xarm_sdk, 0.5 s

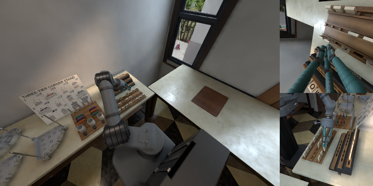R 595 -250 93, 0 -66 -75, -84 40 -36, 10. Base. Camera -2 119 824, 49 -42 -76, -65 -76 0
arm.set_servo_cartesian([595.1, -249.7, 92.9, -154.4, -33.9, -130.3])
arm.set_gripper_position(69)
base.move(0.0, 0.0, 0.0)

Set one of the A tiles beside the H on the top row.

arm.set_servo_cartesian([681.5, -299.9, 148.3, -148.6, -25.3, -133.1])
arm.set_gripper_position(51)
base.move(0.1, 0.2, 0.0)
